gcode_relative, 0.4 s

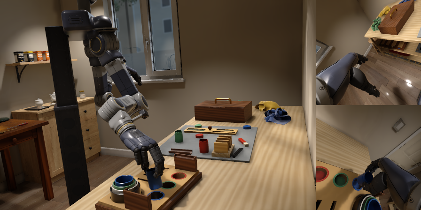R 115 -697 103, 10 -22 -97, 39 -89 24, 32, tips 15 23 124, 23 70 125, 6 71 125, -10 42 56, -22 42 51. L 306 333 265, 0 0 -100, -97 -25 0, 96, tips 15 12 123, 21 -106 124, 4 -106 125, -13 -107 122, -28 -104 102. Base. Camera -69 -1398 432, 29 94 -18, 95 -31 -9

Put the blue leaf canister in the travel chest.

T1 G91 G1 X-1.6 Y-0.6 Z-13.2 A0.0 B0.0 C0.0 S16.9
